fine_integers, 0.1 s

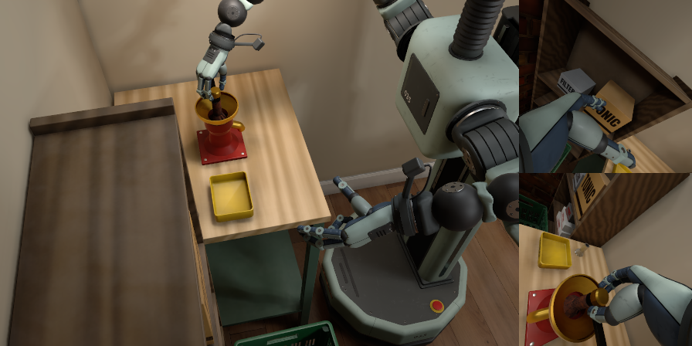R 569 -211 1007, 0 0 -100, 78 62 0, 33, tips 13 17 105, 20 62 105, 5 62 105, -9 34 55. L 452 310 1197, 57 -79 -22, -71 -61 35, 81, tips 13 11 103, 20 -89 104, 5 -89 105, -9 -33 56. Base. Camera 623 716 1833, -11 -61 -78, -98 20 -2
56887,-21121,100658,-13662,-28251,-18,3255,1272,1692,10462,2017,6191,10527,537,6223,10508,-855,3394,5485,45205,31033,119727,19103,-5749,12570,8060,1262,1061,10321,1980,-8890,10431,532,-8944,10526,-873,-3335,5563,0,0,0

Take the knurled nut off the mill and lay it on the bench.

56806,-21016,100779,-19325,-24831,-55,3300,1200,1701,10460,2023,6176,10533,539,6280,10513,-853,3407,5523,45077,31104,119767,19094,-5753,12587,8060,1260,1026,10332,1986,-8896,10429,488,-8946,10527,-871,-3335,5553,-9,16,-1
